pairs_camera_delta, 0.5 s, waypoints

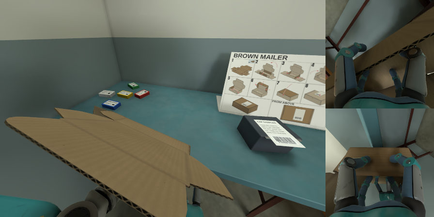R 31 195 301, -12 -36 92, -87 48 8, 58, tips 0 -36 123, 38 0 123, 0 36 123, -34 0 123. L -86 174 385, 31 -20 93, -94 -17 28, 81, tips 0 47 123, 46 0 122, 0 -47 123, -44 0 123. Base. Head 21 35. Camera 1117, 0 -83 -56

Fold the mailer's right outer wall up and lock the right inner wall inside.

R: position x=+10 y=-4 z=+21 rotation rx=-2.0 ry=+6.4 rz=+2.1 grip=-20 thumb thumb_x=+0 thumb_y=+6 thumb_z=-2 index index_x=-10 index_y=+0 index_z=-2 middle middle_x=+0 middle_y=-10 middle_z=-3 ring ring_x=+8 ring_y=+0 ring_z=-2 | L: position x=+5 y=-7 z=+14 rotation rx=-1.2 ry=-0.5 rz=+0.5 grip=+1 thumb thumb_x=+0 thumb_y=+0 thumb_z=+0 index index_x=+1 index_y=+0 index_z=+1 middle middle_x=+0 middle_y=-1 middle_z=+0 ring ring_x=-17 ring_y=+0 ring_z=+1 | base forward=+0 left=+0 turn_left=+0.0 | head pan=+0.0 tilt=+0.1
